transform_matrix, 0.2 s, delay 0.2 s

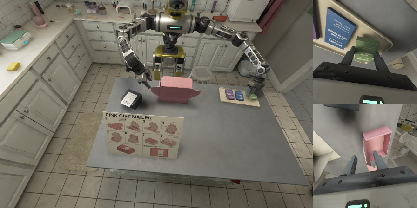R 569 -156 1092, -10 41 -91, -99 3 13, 48. L 454 661 902, 33 8 -94, -22 98 0, 54. Base. Camera 1146 -100 1715, -56 -1 -83, -5 100 3
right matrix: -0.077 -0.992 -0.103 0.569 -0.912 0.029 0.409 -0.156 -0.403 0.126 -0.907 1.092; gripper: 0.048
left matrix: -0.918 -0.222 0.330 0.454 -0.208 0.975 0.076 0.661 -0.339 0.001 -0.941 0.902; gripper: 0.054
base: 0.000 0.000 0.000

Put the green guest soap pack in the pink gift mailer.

right matrix: -0.077 -0.992 -0.103 0.569 -0.912 0.029 0.409 -0.157 -0.403 0.125 -0.907 1.092
left matrix: -0.926 -0.179 0.332 0.457 -0.169 0.984 0.060 0.585 -0.337 -0.001 -0.941 0.938; gripper: 0.047
